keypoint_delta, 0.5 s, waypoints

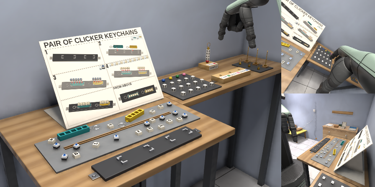R 320 225 1032, 0 100 0, -51 0 86, 83, tips 19 -13 147, 20 125 148, 8 53 90, -13 48 81. Base. Camera 486, 0 38 93, 100 0 0

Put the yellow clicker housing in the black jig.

R445518489487500521512500479t500513501i500477502m500500499r500500499 B500500500
